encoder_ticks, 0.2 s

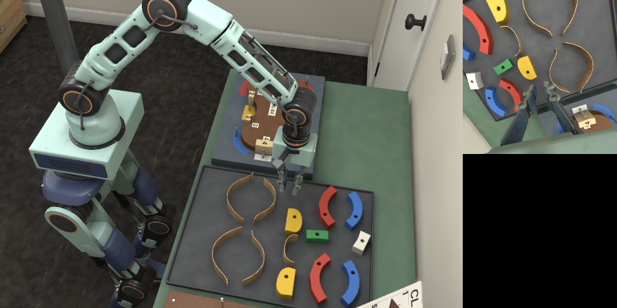R joints -2 37 -8 94 6 50 88, 561 -35 112, 0 0 -100, -99 11 0, 19. Torso joints 407. Base. Camera 578 -859 1150, -14 65 -75, 98 20 0
2027,2465,1959,3115,2119,2614,3050,19,407,0,0,2048

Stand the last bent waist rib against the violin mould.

2092,2491,1947,3077,2131,2628,3000,19,407,0,0,2048
